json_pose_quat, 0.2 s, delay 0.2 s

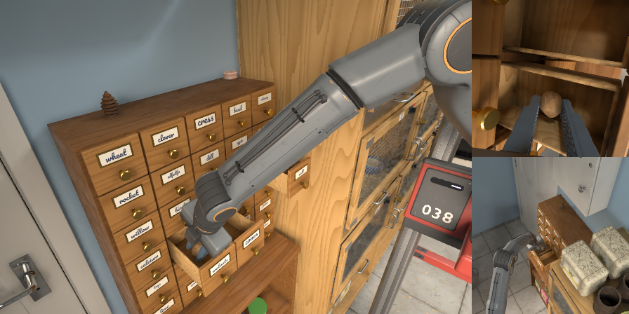R 438 -567 1028, 0 -45 -89, 0 89 -45, 31. Camera 686 -119 1579, -60 -64 -48, -71 70 -6
{"arm": {"position": [0.438, -0.567, 1.028], "rotation": [0.001, -0.001, -0.973, 0.231], "gripper": 0.031}}

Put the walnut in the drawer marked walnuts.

{"arm": {"position": [0.437, -0.574, 1.013], "rotation": [0.000, -0.001, -0.973, 0.232], "gripper": 0.041}}
